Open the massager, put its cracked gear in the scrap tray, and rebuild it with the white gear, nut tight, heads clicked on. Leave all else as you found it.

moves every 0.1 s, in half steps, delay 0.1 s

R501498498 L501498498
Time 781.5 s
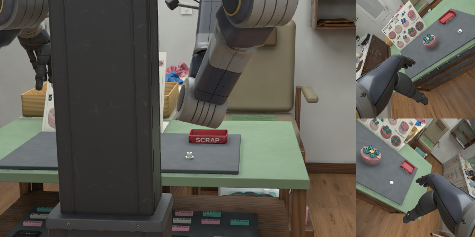C512 R521543620500600500511500599096t515488623i521606624m504606625r487607622l472604602e513549544 L422546600500600500489500401096t515512623i521394624m504394625r487393622l472396602e378544531

Lt500501499i500498499
Lt500508497i500491496m500495498r500498499
R503500497 Lt499515492i500484491m500490494r500492495l499495497
Lt501520487i500478485m500481487r500485490l499489492
Lt502518486m500481486r500482488l498482484
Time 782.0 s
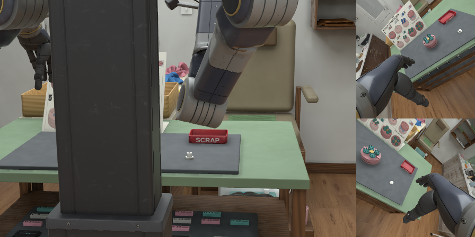C512 R521543620500600500511500599096t515488623i521606624m504606625r487607622l472604602e513549544 L422546600500600500489500401096t515519620i521389622m504389623r487391620l472395602e378544531

Lt499510491i500489489r500488491l499486487
Lt499504495m500493494r500492494
Lr500494495l499496495
Ll499497496
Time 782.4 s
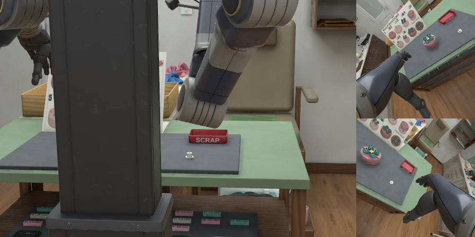C512 R521543620500600500511500599096t515488623i521606624m504606625r487607622l472604602e513549544 L422546600500600500489500401096t515536607i521371608m504371609r487374608l470378587e378544531

Rm500498500
Ri498500500m500481499r500489501l500498501
Ri496500500m500456485r500458494l502476507
Ri495500500m502444462r502436467l506446496
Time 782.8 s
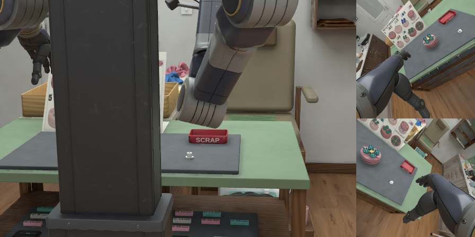C512 R521543620500600500511500599096t515488623i521606624m504602625r487605622l472604602e513549544 L422546600500600500489500401096t515536606i521370607m504370608r487369605l470377586e378544531

Rm502457456r503447447l507438468
Ri498500500m502481467r502475452l504461454
Rl501488464
Rm500499493l501500483
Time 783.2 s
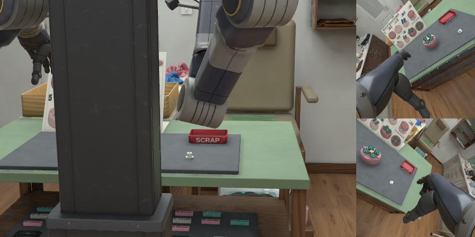C512 R521543620500600500511500599071t515488623i516604624m506544582r490539574l478538578e513549544 L422546600500600500489500401096t515536606i521370607m504370608r487369605l470377585e378544531

Rm500500496r500500498l501500495
R501504498l501499497 L503504497
R501516498l500500498e500516500 L503516497e501516502
R501532498e501532502 L501530498e499532502
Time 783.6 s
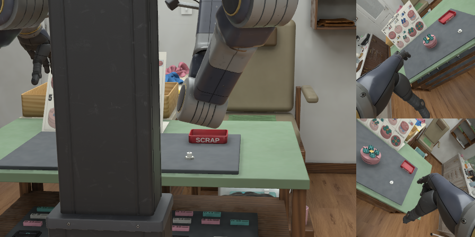C512 R521543620500600500511500599072t515488623i516605624m506544575r490540567l479539561e513550544 L422546600500600500489500401096t515536606i521370607m504370608r487369605l470377585e378545530

R501544498e500544500 L501544498e502544499
R501548498e501546496 L501550498e505548494
R503546497e501544496 L501546498e503546497
R503540497e500540500 L501538498e501540502
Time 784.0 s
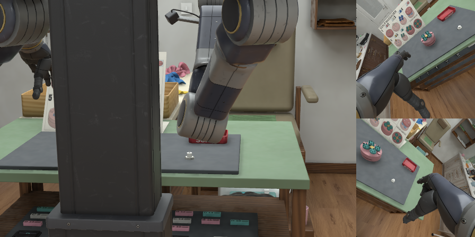C512 R521553620500600500511500599072t515488623i516605624m506544575r490540566l478539560e513558544 L422556600500600500489500401096t515536606i521370607m504370608r487369605l470377585e378554529

R501536498e501538502 L501536498e499538502
R501538498e501538502 L501538498e499538502
R501538498e501540502 L501538498e499538502
R501532498e499536504 L501532498e498536507
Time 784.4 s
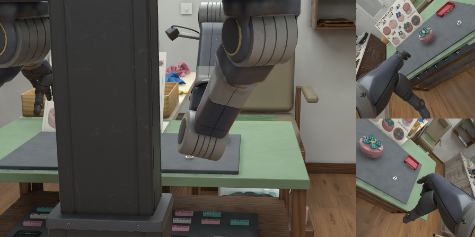C512 R521562620500600500511500599072t515488623i516605624m506544575r490540566l478539560e513567543 L422565600500600500489500401096t515536606i521370607m504370608r487369605l470377585e378563529

R503518497e498526509 L503518497e497524511
hold
hold
hold
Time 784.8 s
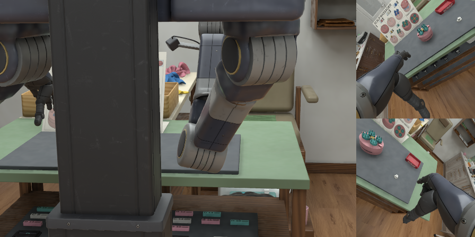C512 R521566620500600500511500599072t515488623i516605624m506544575r490540566l478539560e513573545 L422570600500600500489500401096t515536606i521370607m504370608r487369605l470377585e378568531

hold
hold
B501502500
B505507500
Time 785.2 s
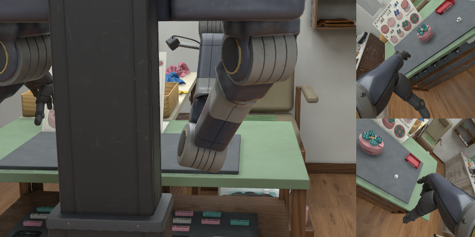C512 R521566620500600500511500599072t515488623i516605624m506544575r490540566l478539560e513573544 L423569600500600500489500401096t515536606i521370607m504370608r487369605l470377585e378568531

B511514500
B516523500
B522531500
B527537500
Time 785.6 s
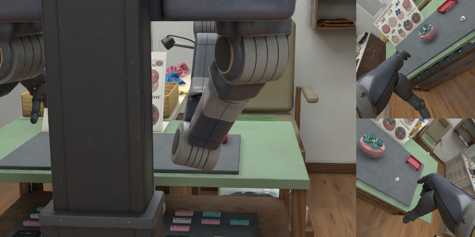C512 R517566624500600500511500599072t515488623i516605624m506544575r490540566l478539560e507573549 L418569604500600500489500401096t515536606i521370607m504370608r487369605l470377585e373568536

B531542500
B534547500
B536551501
B538554501
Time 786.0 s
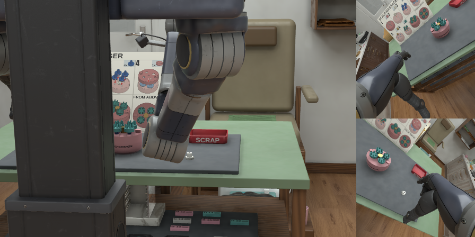C512 R499566640500600500511500599072t515488623i516605624m506544575r490540566l478539560e491573565 L401569620500600500489500401096t515536606i521370607m504370608r487369605l470377585e356568551

B539555500
B539554500
B538553500
B536550500
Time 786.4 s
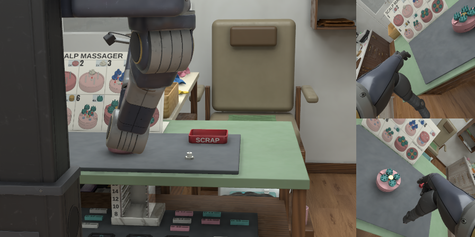C512 R477566660500600500511500599072t515488623i516605624m506544575r490540566l478539560e469573584 L378570640500600500489500401096t515536606i521370607m504370608r487369605l470377585e334568570

B533546500
B529541500
B525536500
B521529500
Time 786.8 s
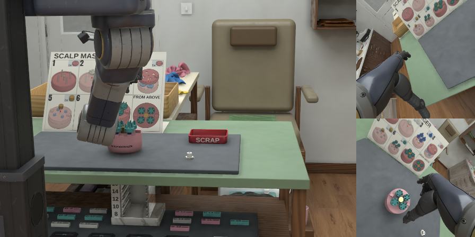C512 R458566677500600500511500599072t515488623i516605624m506544575r490540566l478539560e450573601 L359570657500600500489500401096t515536606i521370607m504370608r487369605l470377585e315568587

B515521500
B509513500
hold
R505498494
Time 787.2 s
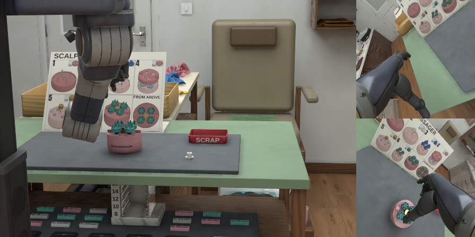C512 R449567685500600500511500599072t515488623i516605624m506544575r490540566l478539560e441573609 L350570665500600500489500401096t515536606i521370607m504370608r487369605l470377585e306568595

hold
hold
hold
hold
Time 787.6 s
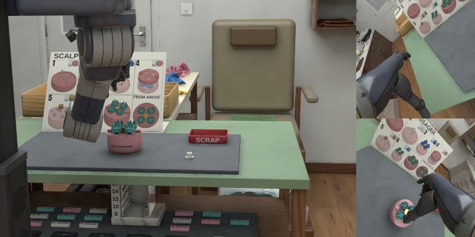C512 R449566684500600500511500599072t515488623i516605624m506544575r490540566l478539560e441573609 L351569664500600500489500401096t515536606i521370607m504370608r487369605l470377585e306568595

hold
hold
hold
R507500496500492500500t500508501i499492501 L523502501500502485500t500494506i500509507m500508507r500509507l502505506
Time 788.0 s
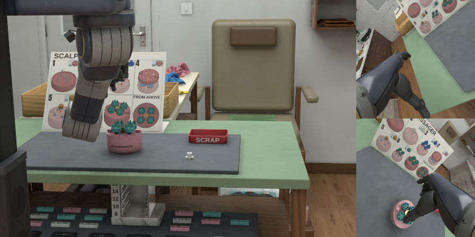C512 R449566685500600500511500599072t515488623i516605624m506544575r490540566l478539560e441573609 L350570664500600500489500401096t515536606i521370607m504370608r487369605l470377585e306568595

R512500497500486500500t500512501i499489501 L546508507498506471500t500488510i500513510m500512510r500513510
R515500495500484500500t500512501i500488501 L562512511496508466500i500512510m500512510r500512509l502505506
R517500493500482500500t500513500i500487500 L571514514498508465500t500491506i500505504m500506504r500505504l501505505
R519500492501482502500t500513500i500487500 L577516515498506465500t500496503m500501500r500502502
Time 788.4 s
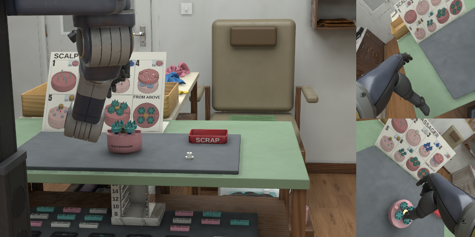C512 R451567684500600500503500600056t515499624i515595625m506544575r490540566l478539560e442573609 L359571666517598498485500401096t515527615i521381616m504380617r487380614l472382591e310572595

R519502492501484502500t500513500i500487500 L579516512498506465500t500490504i500509503m500505501r500501501e535528498
R521504492500484500500t500513500i500487500 L577516513499506467500t500503498i500502501m500501501
R522504491500482500500t500511500i500488500 L577516513499506467500t500503498
R525504493500482500500t500509500i500495500 L577518513498506465500t500497501i500501501m500501501
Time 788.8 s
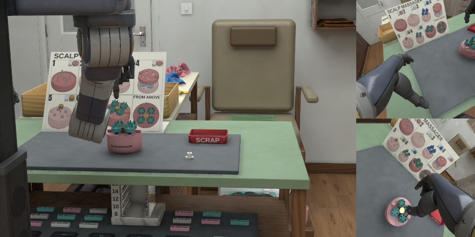C512 R454567683500600500490500599033t515513624i515579625m506544575r490540566l478539560e445574610 L377575670542591494481503402096t515519619i521388619m504384619r487382615l472386595e318579595

R525506493502484499500t500507500i500495500 L577518513498506465500t501478507i500511504m500507502
R522510491500484500500t500502499i500494499m500500499r500501499 L579518512498506465500t500499501i500499500m500501500
R521514492500484500500t502518495i503478494m500500497r500501498l501500498 L579520512498506465500t500507497i500495498m500498499e535520492
R519516492500482500500t500504499i500496499m500500499r500500499l501500500 L576522511498506465500e531516493
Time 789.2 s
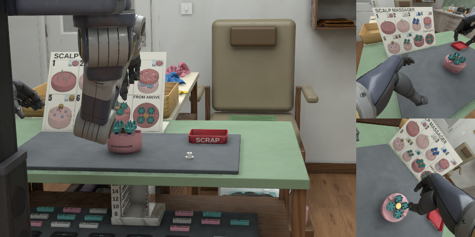C512 R459569682500600500477500597019t515523624i515571625m506544574r490540566l478539560e448574610 L395578673564576490477506403096t515509622i521392621m504388620r487383615l472386595e328584593

R515518494501482502500t501519495i502485495m500500498r500500498l501500498 L576522511498506465500
R513518496501484502500t499492502i498511503m500500502r500500501l500500501 L577522513500506465500m500499500
R510520497500484500500 L579522512500506465500
R507518496500482500500t499488503 L578524510498506465500
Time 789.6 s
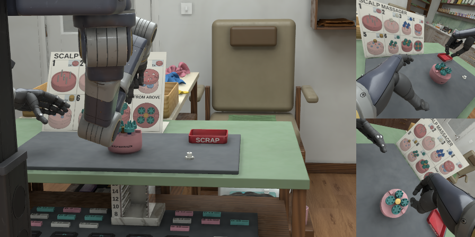C512 R463573681500600500464500593000t516536621i517557622m506544572r490540565l479539558e451575610 L413583676581557484474511404096t515523617i521384618m504384619r487383615l472386595e335588593

R505516496500482500500 L578526510499506467500
R503516497500484500500 L578528508499506467500
R501514498500484500500 L577532506499506467500
R501512498500484500500 L573532506500502479500
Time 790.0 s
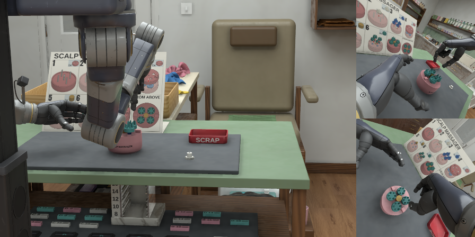C512 R464577681500600500452500588017t515524624i515569625m506544574r490540566l479539560e453576609 L430588678591534479472516405096t515523617i521384618m504383619r487383615l472386595e342589595

R501510498500482500500 L568532503
R501508496500482500500 L554528499
R499506498502484499500 L538522495500500500500
L518512497
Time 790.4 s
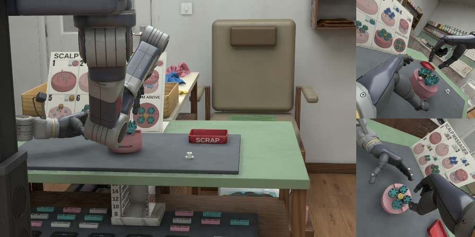C512 R464580681500600500441500581017t515524624i515569625m506544574r490540566l479539560e455576610 L445595679594526477472518406096t515523617i521384618m504383619r487383615l472386595e348589600

R499500498500498500500
hold
hold
L501498496
hold
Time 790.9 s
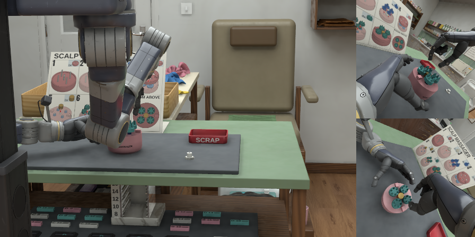C512 R464580681500600500438500578017t515524624i515569625m506544574r490540566l479539560e456576610 L447596679594526477472518406096t515523617i521384618m504383619r487383615l472386595e350588601

R499498496
hold
R499498496
hold
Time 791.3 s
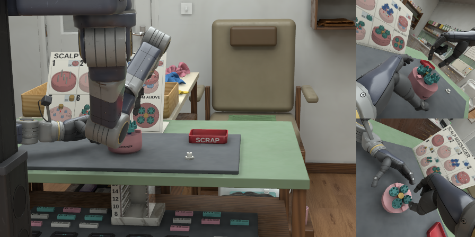C512 R464580681500600500438500578017t515524624i515569625m506544574r490540566l479539560e456576610 L447596679594526477472518406096t515523617i521384618m504383619r487383615l472386595e350588601

hold
Re493496504
Re475488507
Re460482512
Re454476514
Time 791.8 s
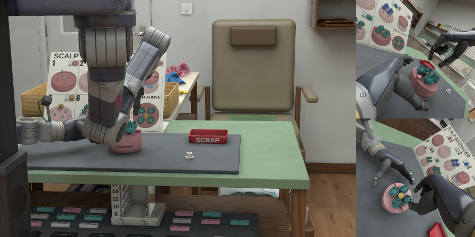C512 R464580680500600500438500578017t515524624i515569625m506544574r490540566l479539560e453575610 L448596679594526477472518406096t515523617i521384618m504383619r487383615l472386595e350588601

Re453472516
R499498498e455468516
Re455466516
Re455462516
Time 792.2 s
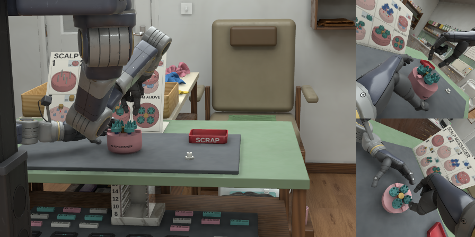C512 R464580680500600500438500578017t515524624i515569625m506544574r490540566l479539560e443570613 L447596679594526477472518406096t515523617i521384618m504383619r487383615l472386595e350588601

Re456458515
Re468464512
hold
hold
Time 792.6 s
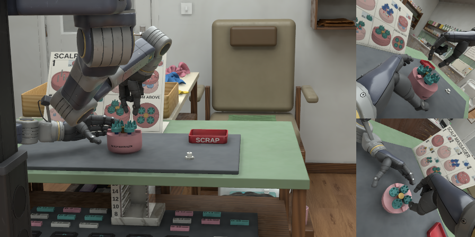C512 R464580681500600500438500578017t515524624i515569625m506544574r490540566l479539560e434562616 L447596679594526477472518406096t515523617i521384618m504383619r487383615l472386595e350588601

L503500497
L515506495
L531512493
L541516490500498500500e515496514
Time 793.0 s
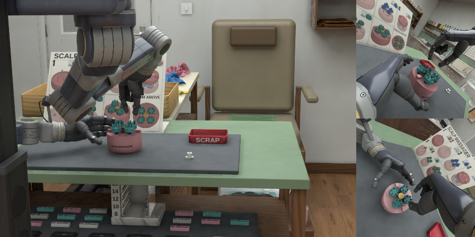C512 R464580680500600500438500578017t515524624i515569625m506544574r490540566l479539560e433561616 L449597678594526477472518406096t515523617i521384618m504383619r487383615l472386595e350588601

L543516489
L539512491
L531506491
L515502495
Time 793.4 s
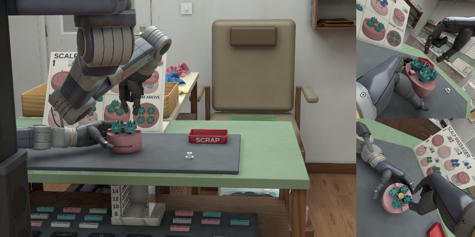C512 R464580680500600500438500578017t515524624i515569625m506544574r490540566l479539560e433561616 L458601677594526478473518406096t515523617i521384618m504383619r487383615l472386595e354588603

L503500497
hold
Lt500496502i500505503m500504503r500505503l500504503
Lt500495502i500506503m500505503l500505504
Lt500496502i500506503m500505503r500505503
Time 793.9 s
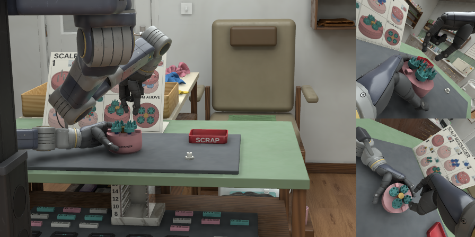C512 R464580680500600500438500578017t515524624i515569625m506544574r490540566l479539560e433561616 L460601676594526478473518405096t515522617i521385619m504384620r487383616l472387596e355588603

Lt500498502i500501500m500505503r500505503l500504503
Li500499500m500505503r500505503l500506504
Lt500499501m500505503r500505503l500507505
Lt500494503i500499500m500505502r500505501
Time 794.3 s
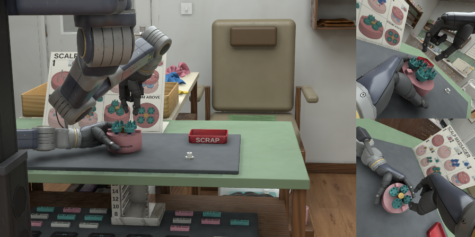C512 R464580681500600500438500578017t515524624i515569625m506544574r490540566l479539560e433561616 L460601676594526478473518405096t515519620i521388620m504390624r488390620l472393600e355588603

Lt500494503m500505501r500506501
Lm500505500r500505500l500504502
Lt500498501m500499500r500505500l500504502
Lt500490503i500507503m500501500r500499500l500497499
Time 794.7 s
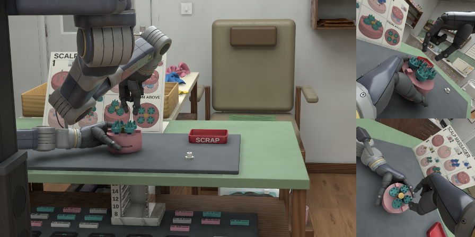C512 R464580680500600500438500578017t515524624i515569625m506544574r490540566l479539560e433561616 L460601676594526478473518405096t515516622i521386620m504395625r488397622l473400605e355588603

Lt501481505i500511504m500504501r500500501
Lt501473506i499514505m500507501
L502500499t501475505i499512504r500504501
L502504499t499477505i498512504m501509501l499498499
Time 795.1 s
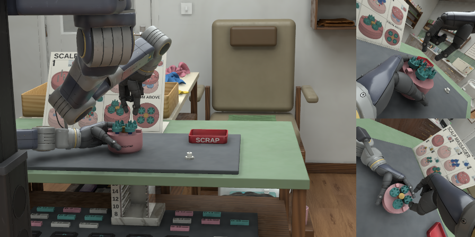C512 R464580680500600500438500578017t515524624i515569625m506544574r490540566l479539560e433561616 L460601676594526478473518406096t515513622i523388621m504394625r487395622l473400605e355588603

Lt498481503m501510501
Lt497483503i497512504m501511501r501505501
hold
hold
